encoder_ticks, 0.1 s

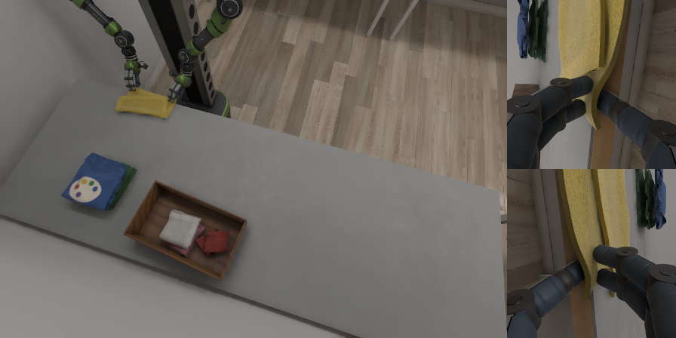R joints -77 -33 80 -42 -36 96, 265 -113 788, 90 26 -36, 38 -1 93, 3, tips 0 -10 145, 12 10 147, -12 10 147. L joints -70 -34 81 -41 -32 89, 270 117 789, 90 -26 -36, -38 0 -93, 2, tips 0 10 146, 12 -7 148, -12 -11 147. Torso joints 788. Base. Camera 887 732 1835, -33 -9 -94, -28 96 1
1176,1671,2961,1575,1644,3143,3,0,-10,145,12,10,147,-12,10,147,1254,1666,2964,1585,1681,3065,2,0,10,146,12,-7,148,-12,-11,147,788,0,0,2048

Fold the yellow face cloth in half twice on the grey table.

1167,1667,2967,1577,1637,3148,0,0,-5,145,12,5,147,-12,5,147,1244,1664,2969,1586,1675,3072,0,0,5,145,12,0,146,-12,-5,146,788,0,0,2048
